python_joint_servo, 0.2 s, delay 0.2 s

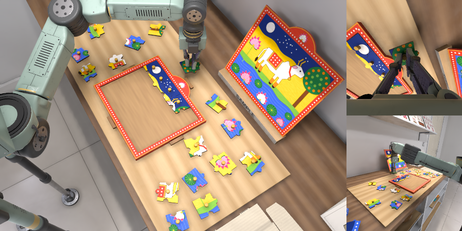R joints -48 107 90 82 73 93 -96, 799 54 898, 0 0 -100, 88 -47 0, 9. Torso joints 592. Base. Camera 406 -505 1764, 24 41 -88, 87 -50 0
arm.servo_j([-0.830, 1.870, 1.564, 1.425, 1.275, 1.619, -1.680])
arm.gripper.move(0.009)
torso.move(0.592)
base.move(0.000, 0.000, 0.000)

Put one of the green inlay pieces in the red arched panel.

arm.servo_j([-0.832, 1.825, 1.481, 1.557, 1.318, 1.660, -1.086])
arm.gripper.move(0.000)
